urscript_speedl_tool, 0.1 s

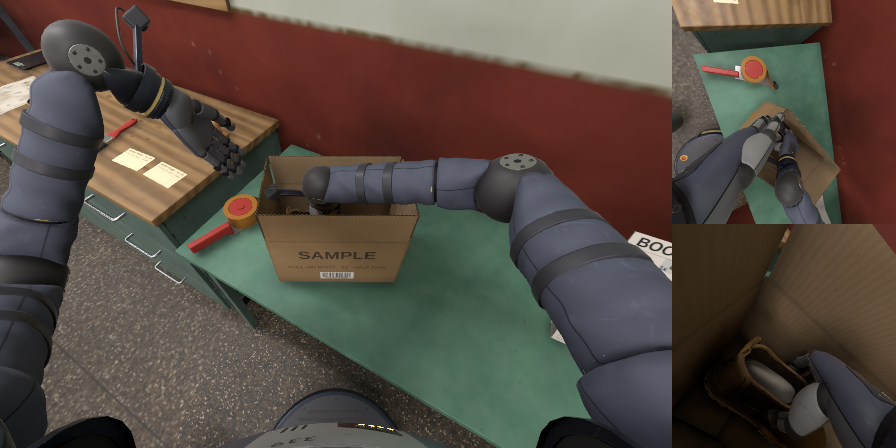R -39 575 438, 3 98 -21, 0 21 98, 41, tips 15 21 124, 21 77 126, 4 77 125, -13 73 121, -28 72 109. L -146 277 423, 95 29 10, 31 -89 -33, 30, tips 56 -104 74, 26 -143 97, 5 -154 102, -18 -145 98, -40 -123 85. Base. Head 0 52. Camera 1460, 0 79 62, 100 0 0

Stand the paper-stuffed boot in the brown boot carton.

speedl(in_tool([0.003, -0.002, 0.003, 0.00, 0.00, 0.00]), a=5) # right
rq_move(185) # right
set_thumb([-0.001, -0.159, 0.060]) # right
set_index([0.007, 0.100, 0.030]) # right
set_middle([0.003, 0.041, 0.011]) # right
set_ring([-0.001, 0.012, 0.000]) # right
set_little([0.000, 0.000, 0.000]) # right
speedl(in_tool([0.000, 0.000, 0.000, 0.00, 0.00, 0.00]), a=5) # left
rq_move(176) # left
set_thumb([0.000, 0.000, 0.000]) # left
set_index([0.000, 0.000, 0.000]) # left
set_middle([0.000, 0.000, 0.000]) # left
set_ring([0.000, 0.000, 0.000]) # left
set_little([0.000, 0.000, 0.000]) # left
set_base([0.000, 0.000, 0.00])
set_head([0.00, 0.00])
